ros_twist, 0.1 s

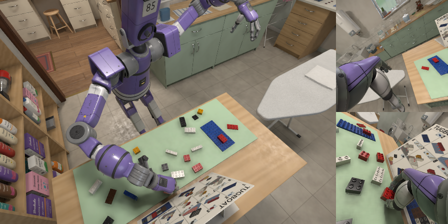R 568 -306 891, 0 0 -100, 79 62 0, 26, tips 15 26 124, 23 67 125, 6 67 125, -10 40 63. L 402 420 1299, 0 0 -100, -100 0 0, 96, tips 15 12 123, 21 -106 124, 4 -106 125, -13 -107 122. Base. Camera 733 -429 1729, -45 42 -79, 71 71 -3

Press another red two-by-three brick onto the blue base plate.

right_twist: {linear: {x: 0.000, y: 0.000, z: 0.000}, angular: {x: 0.00, y: 0.00, z: 0.00}}
right_gripper: {position: 0.011}
right_thumb: {thumb_x: 0.000, thumb_y: 0.000, thumb_z: 0.000}
right_index: {index_x: 0.000, index_y: 0.000, index_z: 0.000}
right_middle: {middle_x: 0.000, middle_y: 0.000, middle_z: 0.000}
right_ring: {ring_x: 0.000, ring_y: 0.000, ring_z: 0.000}
left_twist: {linear: {x: 0.000, y: 0.000, z: 0.000}, angular: {x: 0.00, y: 0.00, z: 0.00}}
left_gripper: {position: 0.096}
left_thumb: {thumb_x: 0.000, thumb_y: 0.000, thumb_z: 0.000}
left_index: {index_x: 0.000, index_y: 0.000, index_z: 0.000}
left_middle: {middle_x: 0.000, middle_y: 0.000, middle_z: 0.000}
left_ring: {ring_x: 0.000, ring_y: 0.000, ring_z: 0.000}
cmd_vel: {linear: {x: 0.000, y: 0.000}, angular: {z: 0.00}}
